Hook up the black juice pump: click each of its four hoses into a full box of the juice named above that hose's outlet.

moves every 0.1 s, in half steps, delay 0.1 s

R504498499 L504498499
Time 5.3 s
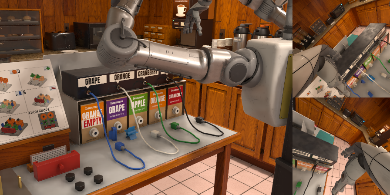C516 R555528626500600500462500592103t509490633i525612635m507613635r489613631e646499629 L477519558500600500539500408104t509510633i525388635m507387635r489387631e481528469

B499501503
B495502511
B489503523
B484505535
B479507546
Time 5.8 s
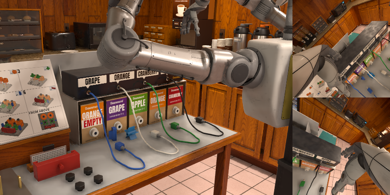C516 R549528618500600499456500590103t509490633i525612635m507613635r489613631e638498626 L475519545500600500544500410104t509510633i525388635m507387635r489387631e483528456

B474508556
B470509564
B467510571
L506496499 B465510577
B463510581
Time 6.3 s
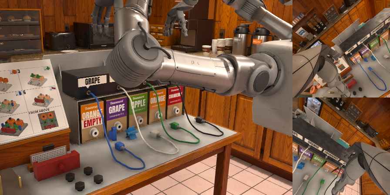C516 R527528579500600500436500577103t509490633i525612635m507613635r489613631e613499608 L472519490500600500564500423104t509510633i525388635m507387635r489387631e501528407

B462510583
B462511582
B463511581
B465510577
B467509572
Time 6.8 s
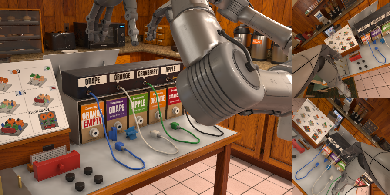C516 R515528525500600500417500556103t509490633i525612635m507613635r489613631e588499579 L487519425500600500583500445104t509510633i525388635m507387635r489387631e539528354

B470509564
B474508556
B479506546
B485505535
B490504523
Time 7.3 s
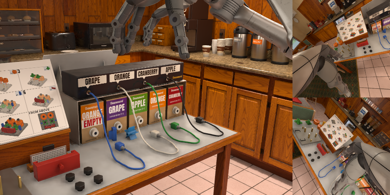C516 R515527490500600500408500539103t509490633i525612635m507613635r489613631e577499556 L507519387500600501592500461104t509510633i525388635m507387635r489387631e571528327

B495502511
hold
hold
hold
hold
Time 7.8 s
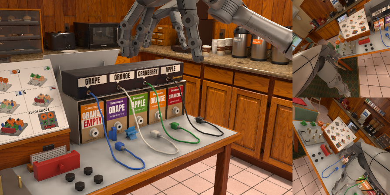C516 R515528487500600500407500537103t509490633i525612635m507613635r489613631e576499554 L509519384500600500593500463104t509510633i525388635m507387635r489387631e575528324

hold
hold
hold
hold
hold
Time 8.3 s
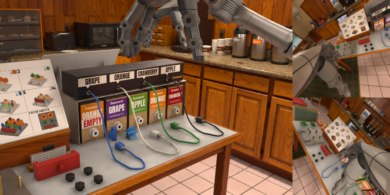C516 R515528487500600500407500537103t509490633i525612635m507613635r489613631e576499554 L509519383500600500593500463104t509510633i525388635m507387635r489387631e575528324

Rr500495501
Rr499471498
Ri501500500r499437474
R504498501r501438447
Rr505465447
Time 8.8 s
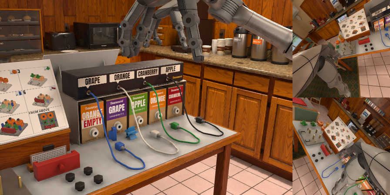C516 R515528487500600500407500537103t509490633i525612635m507613635r483563619e576499554 L509519383500600500593500463104t509510633i525388635m507387635r489387631e575528324

Rr503493467
Rr499499488
Rr500499495
R506502507500502502500t501505501i500497501m500497500
R509512522499510504500t501508501i500493501m500494500e512492516
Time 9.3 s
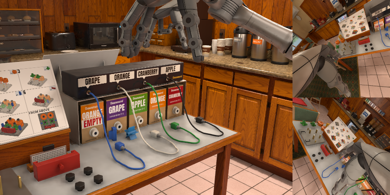C516 R515528487500600500407500538103t509491633i526612635m507612635r489543572e576499554 L509519383500600500593500463104t509510633i525388635m507387635r489387631e575528324

R515526546497518507500t502510500i500490500m500491500e522488534
R522538569498528511500t502510500i500490500m500490500e536482549
R529552588497538513500t502510500i500491499m500489500e539492559
R535562603497544515500t502510500i500491500m500489500e540502565
R537568613498548517500t502511500i500490500m500489500e544500564
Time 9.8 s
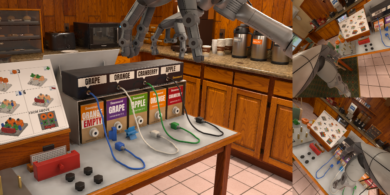C516 R519538503491600499419493558076t511505634i526597636m506598635r490543572e583496564 L509519383500600500593500463104t509510633i525388635m507387635r489387631e575528324

R536572617498552517500t502511500i500490500m500489500e541508560
R536572617496552517500t502510500i500489500m500489500e539510552
R535572615498552517500t500501500i500499500m500499500e535510545
R536572617498552517500t501514498i499493499m500493498r500500498e533518546
R538572616498552517500t500499500i500498500m500498500r500500499e530518540
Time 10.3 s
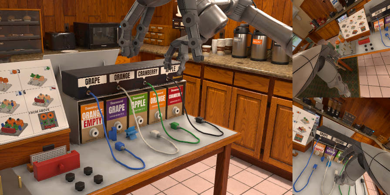C516 R527556532475597503454485588052t513517634i526585636m506586635r490543572e595497580 L509519383500600500593500463104t509510633i525388635m507387635r489387631e575528324

R536574617498552517500t500502500i500495500m500495500e529518536
R535572615498552519500t500507499i500495500m500496500
R535574615498552519500t500499500i500499500m501500500r500500501
R535572615498552517500t500499500m501500500
R533574615498552517500t499495501m500501501
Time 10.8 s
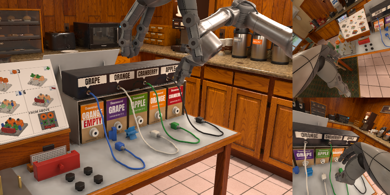C516 R535576563463592514501485599039t514524633i525579635m507580635r490543571e603505592 L509519383500600500593500463104t509510633i525388635m507387635r489387631e575528324

R533574615498552519500
R532578612498552519500
R531582606498554519500
R526592593498552519500
R517608570498546517500
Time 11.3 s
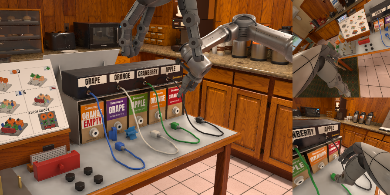C516 R543599594459585532552492585044t514521634i525581635m507581636r490544571e610523603 L509519383500600500593500463104t509510633i525388635m507387635r489387631e574528324

R507616546497538513500e473578498
R501610522498530511500e464572488
R498592509500522508500
R500566502499516506500
R500540500499510504500
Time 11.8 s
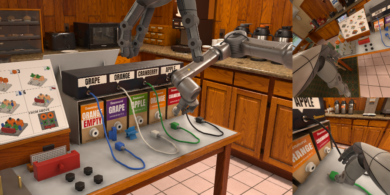C516 R543623601461582541571498570044t514521634i525581635m507581636r490543571e604538601 L509519383500600500593500463104t509510633i525388635m507387635r489387631e575529324

R502518500
hold
hold
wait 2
R502496501
hold
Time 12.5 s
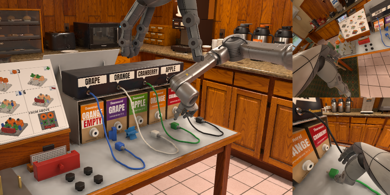C516 R543627601461582542573500568044t514521634i525581635m507581636r490543571e603542600 L509519383500600500593500463104t509510633i525388635m507387635r489387631e575528324

hold
hold
R496512507
R491524514
R486534520
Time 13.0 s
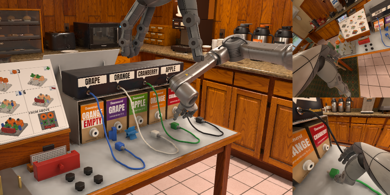C516 R542629602461582542573500568044t514521634i525581635m507581636r490543571e602544600 L509519383500600500593500463104t509510633i525388635m507387635r489387631e575528324

R486536520499502502500
R489536515
R494532510t500502500i500498500m500498500
R497528507t501506500i500495500m500494500
R499524504
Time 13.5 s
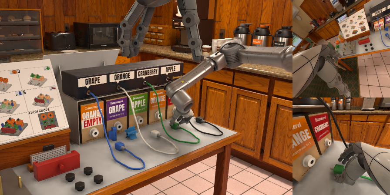C516 R539638606461582542574501567040t514523634i525579635m507579636r490543571e600550598 L509519383500600500593500463104t509510633i525388635m507387635r489387631e575528324

R501516504t501505500i500495500m500494500
R502506501t501504500i500495500m500494500
Rt501504500i500495500m500494500
Ri500495500m500494500
Rt500499500i500495500m500500499
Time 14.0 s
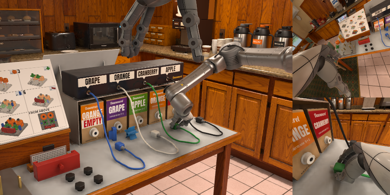C516 R539640606461582542574501567027t515528634i526571636m507571636r490543571e600551598 L509519383500600500593500463104t509510633i525388635m507387635r489387631e575528324

Rt500503500i500499500m500497499
Rt502520495i499492498m500490496r500500498
R502492500t504536487i498484494m499482492r500500497
R505476497t505543481i497479492m499478490r500500497
R511456493t505541482r500500497
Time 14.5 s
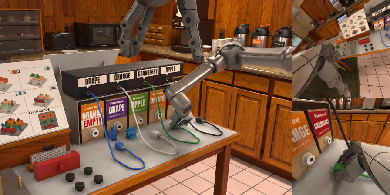C516 R539638606461582542574501567024t515530634i526569635m507570635r490544569e600550598 L509519383500600500593500463104t509510633i525388635m507387635r489387631e575528324

R517434486t505541481r500500497
R526416478t505541482r500500497
R536410471t505541481r500500497
R549414472501502498500t505541481r500500497
R564422483t505541481r500501497e534442515
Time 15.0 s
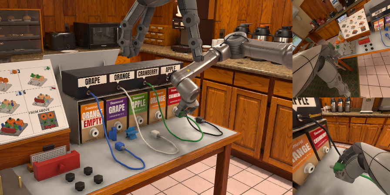C516 R546618600461582542574501567023t515530634i526570635m508570636r490544564e606537602 L509519383500600500593500463104t509510633i525388635m507387635r489387631e575528324

R575436505500504498500t505541481r500501497e545432516
R584460534t505540481
R581488555500504498500t505540481m498477489r499501498
R567522568t505540481
R543550570500504500500t505541482r500502499
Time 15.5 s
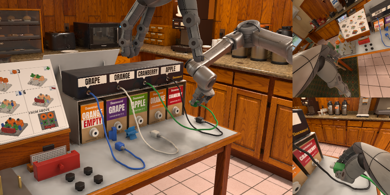C516 R564610607462582543575500566023t515530634i526569635m508570636r489545561e619527607 L509519383500600500593500463104t509510633i525388635m507387635r489387631e575528324

R514574558t505541482
R491580547t505541482r500501500
R478572538t505541482
R475554535t505541482
R476534530500500500500t505541482
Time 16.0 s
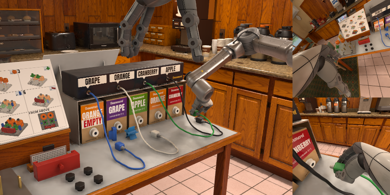C516 R563629621463582544576500565023t515530634i526569635m509570636r489547560e621537610 L509519383500600500593500463104t509510633i525388635m507387635r489387631e575528324

R481518523t505541482
R489506513t505541482
Rt506541482
Rt506541482
Rt506541482
R499500502t506541482
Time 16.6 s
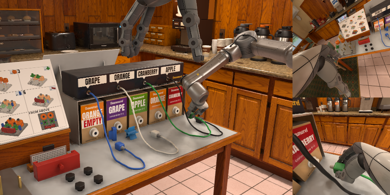C516 R560632625463582544576500564023t515530634i526569635m509570636r489547560e620539609 L509519383500600500593500463104t509510633i525388635m507387635r489387631e575528324

R491500512t506541482
R481500525500502498500t506541482
R473500533498504499500t506541482
R471500536498504499500t506541482
R475500533t505542481i497478492m497476489
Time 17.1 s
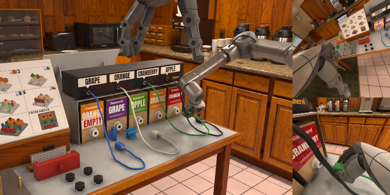C516 R555632630465583544578500563023t515530634i526569635m509570636r489547560e617541608 L509519383500600500593500463104t509510633i525388635m507387635r489387631e575528324

R481498525t505542481
R486498520t505542481
R489496515t505542481
R491498514t505542481
R492498510t505542481
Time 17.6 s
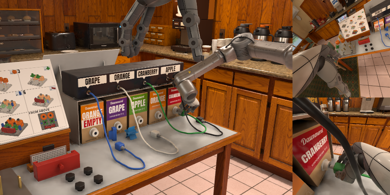C516 R551632636466583544578499563023t515530634i527569635m508570636r489547560e615542607 L509519383500600500593500463104t509510633i525388635m507387635r489387631e575528324

Rt505542481
R499498502t505542481
Rt505542481
Rt505542481
R497498503500500502500t505542481
R490498511t505542481
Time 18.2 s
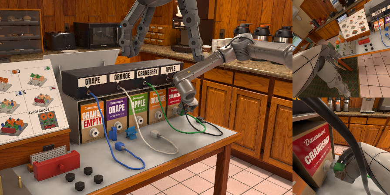C516 R550633637466583544578499563023t515530634i527569635m508570636r489547560e614542607 L509519383500600500593500463104t509510633i525388635m507387635r489387631e575528324

R484498520t505542481
R479498525t505542481
R479496525t505542481
R482498521t505543481
Rt505543481
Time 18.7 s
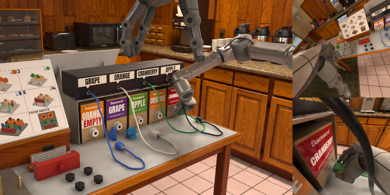C516 R548633639466583543578499562023t515530634i527569635m507569636r489547560e613543606 L510519383500600500593500463104t509510633i525388635m507387635r489387631e575528324

Rt505543481
Rt505543481
R491498512t503529490i497486495m499484494
R499498502t501507499i499497499m500496499
R503498495t500499500i500501500m500501500
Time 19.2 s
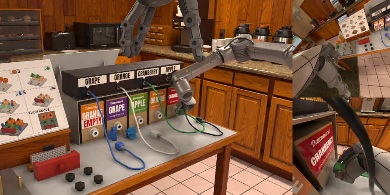C516 R548632639466583544578499562024t515529634i526570635m507570636r489547560e613543606 L509519383500600500593500463104t509510633i525388635m507387635r489387631e575528324

R503498495
R503498497t500499500i501500500
Ri500500499m500500499
Rt500497500i500503500m500503500
Rt499495499i499507499m500507499r500498504
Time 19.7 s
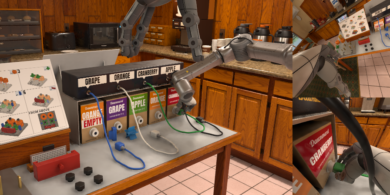C516 R548633639465583544578500563029t515527634i527573635m507573636r489547560e614543607 L509519383500600500593500463104t509510633i525388635m507387635r489387631e575528324

Rt499493500i499510500m500510500r500499506
Ri499507500m500506500r500499506
Ri500503500r500499506
R507488494r500499505e498490499
R515470486t500501500r500499504e507476503
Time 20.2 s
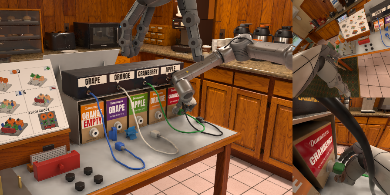C516 R548632638465583544578500563045t514520634i526581635m507581636r489544569e614542607 L509519383500600500593500463104t509510633i525388635m507387635r489387631e575528324

R524450472t500501500
R533434457
R542430441
R547432429
R540438417500500500500
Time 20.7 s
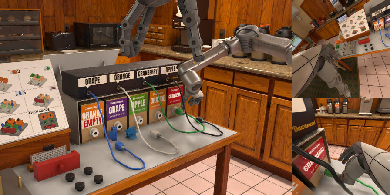C516 R556618628464582544578500563044t514521634i526581635m507581636r489544571e620533609 L509519383500600500593500463104t509510633i525388635m507387635r489387631e575528324

R526444410
R498456406
R466470407500500498500
R438484412e410498458
R423494417500498500500e396490442
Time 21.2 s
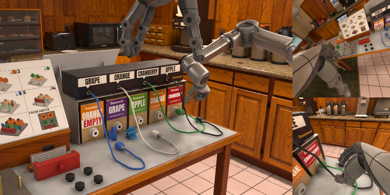C516 R553606603464582544577500563044t514521634i526581635m507581636r489544571e612526604 L509519383500600500593500463104t509510633i525388635m507387635r489387631e575528324

R418498423e396484432
R419498425e403488428
R419500425e408498425
R421502426e416498421
R422516430500498502500e422510420
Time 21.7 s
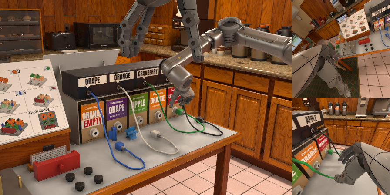C516 R534607585464582544577500564044t514521634i526581635m507581636r489544571e592524589 L509519383500600500593500463104t509510633i525388635m507387635r489387631e575528324

R428536437
R444560454
R468580477
R486578493
R496560501
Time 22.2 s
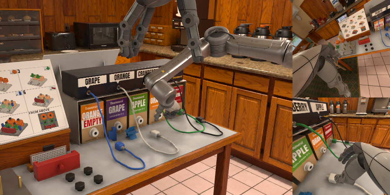C516 R518622572464582544577499564044t514521634i526581635m507581636r489544571e575536571 L509519383500600500593500463104t509510633i525388635m507387635r489387631e575528324

R500534502
R502514500
hold
R504498501500498500500
hold
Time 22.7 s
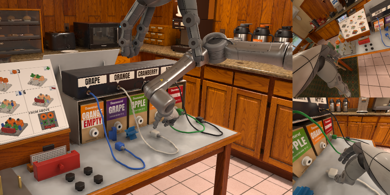C516 R518627572463582544576500565044t514521634i526581635m507581636r489544571e574539571 L509519383500600500593500463104t509510633i525388635m507387635r489387631e575528324

hold
R497506507
R492516516498498500500
R489528523498494500500
R486534526500494502500
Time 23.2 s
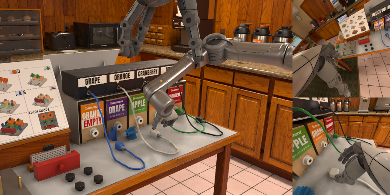C516 R516630575462582543575500566044t514521634i526581635m507581636r489544571e574542571 L509519383500600500593500463104t509510633i525388635m507387635r489387631e575528324

R487536522500496502500
R491534514t500501500m499499500
R496530509500498500500t501504500i500497501m499495500
R497526507t501505500i500496501m500494500
R501518506t501505500i500495500m500494500
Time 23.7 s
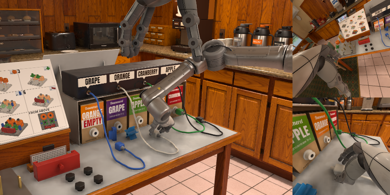C516 R513639578461582542574500568038t514524634i526579636m507577636r489544571e573548569 L509519383500600500593500463104t509510633i525388635m507387635r489387631e575528324

R503508503t501505500i500494500m500494500
Rt501504500i500493500m500494500
Rt501504500m500494500
R502498500t500499500i500493500m500499500
Rt500502499i500498499m500498499
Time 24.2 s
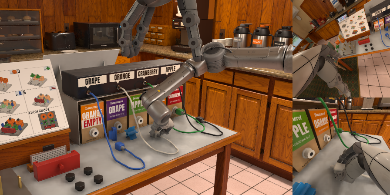C516 R513640579461582542574500568027t515527635i526571636m507571636r489544571e573549569 L509519383500600500593500463104t509510633i525388635m507387635r489387631e575528324

Rt502519495i499491497m500491496r500500499
R504486499t504535488i497485495m499484493r500500497
R507466496t505543481i497480492m499479490
R514438490499500502500t505541482r500500497
R523416486t505540482i497478492r500500497
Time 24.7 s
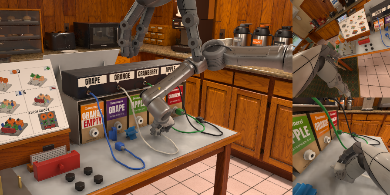C516 R514634578461582542573501568023t515530634i526570635m508570635r489544568e574544571 L509519383500600500593500463104t509510633i525388635m507387635r489387631e575528324

R533402484497502505500t505540482m498478490r500500497
R545398483493502506500t505540482r500501497
R562410502492504508500t505540482i496479492r500501497
R578432527490504509500t505540482r500501497
R587462554490504511500t505540482r500501497
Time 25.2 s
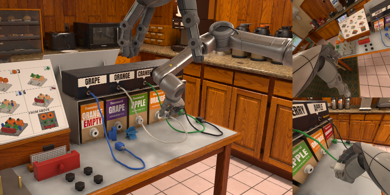C516 R527611577456581538574509567023t515530634i526570635m508570636r489545563e586525584 L509519383500600500593500463104t509510633i525388635m507387635r489387631e575528324

R589488572490504511500t505540482r500501497
R571516582492504508500t505540482r500501498
R545542586493504506500t505540482r500501499
R509562582495502503500t505540482
R480574573497502503500t505540482
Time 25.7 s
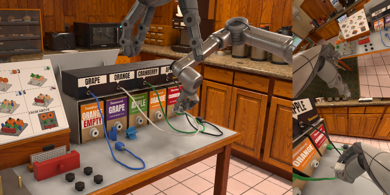C516 R540617597451580534575519564023t515530634i526570635m508570636r489547560e603526599 L509519383500600500593500463104t509510633i525388635m507387635r489387631e575528324

R465572562t505540482
R463562554499500502500t505540482
R469544544t505540482
R473528535t505540482
R483514523t505540482
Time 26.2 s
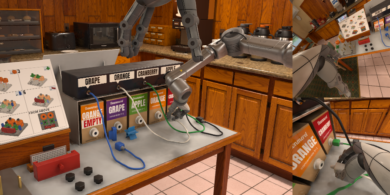C516 R531632610450580533575521563023t515530634i526570635m508570636r489547560e600537598 L509519383500600500593500463104t509510633i525388635m507387635r489387631e575529324

Rt505540482
Rt505540482
R502498500t505540482
Rt505540482
R496500507t505540482
R486500518t505540482
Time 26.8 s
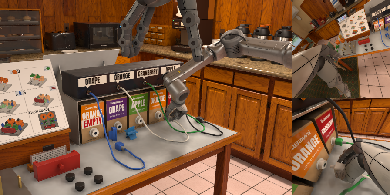C516 R530632611450580533575521563023t515530634i526570635m508570636r489547560e600538598 L509519383500600500593500463104t509510633i525388635m507387635r489387631e575528324

R483500525t505540482
R485500522t505540482
R488498517t505540482
R489498515t505540482
R491498514t505540482
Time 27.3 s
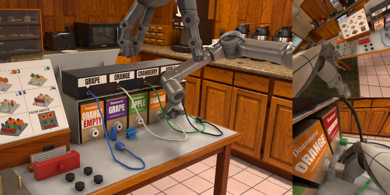C516 R526633616450580533575521563023t515530634i526570635m508570636r489547560e598540597 L509519383500600500593500463104t509510633i525388635m507387635r489387631e575528324

R489498515t505540482
R486496518t505540482
R486498520t505540482
R485498522t505540482
R481500525t505540482m498479490
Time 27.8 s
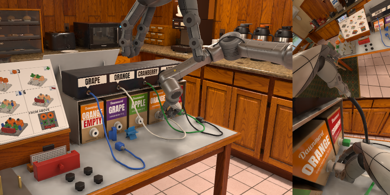C516 R524633619451581533575521563023t515530634i526570635m507570635r489547560e598541597 L510519383500600500593500463104t509510633i525388635m507387635r489387631e575528324

R484500520t505541482
Rt505541482
Rt505541482
Rt505541482
Rt505539483i498480493m501480491
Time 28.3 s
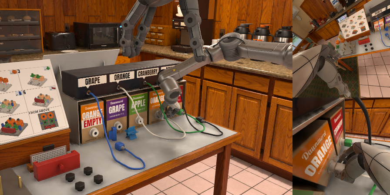C516 R523633620451581532575520563023t515530634i525569635m505569635r489547560e597541596 L510519383500600500593500463104t509510633i525388635m507387635r489387631e575528324

R495500512t502520494i499490497m501490496
R500500502t500499500i499500500m499500500e497492497
R503500497i500501500m499500500
Ri500501500m499501500
Rt500500499i500501500
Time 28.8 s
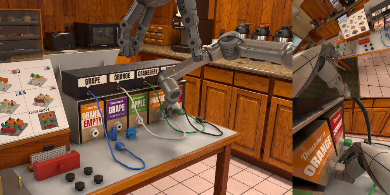C516 R523633619450580533575521563027t515527634i525571635m505571635r489547560e597540596 L509519384500600500593500463104t509510633i525388635m507387635r489387631e574528324

Rt500499500i500501500m500501500
Rt499495500i500505500m500505500r500499501
Rt499493500i500509500m501510500r500498505
Ri500509500m501510500r500499506
R504498499i500504500m502505500r500499506
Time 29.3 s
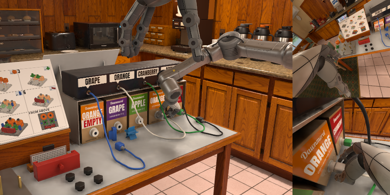C516 R523633619450580533575521563043t514521634i525580636m505581635r489545564e597540596 L509519383500600500593500463104t509510633i525388635m507387635r489387631e575529324

Rt500499500m501500500r500499506
R504498501
Rr500499503
hold
R504496499r500500501
R510482491
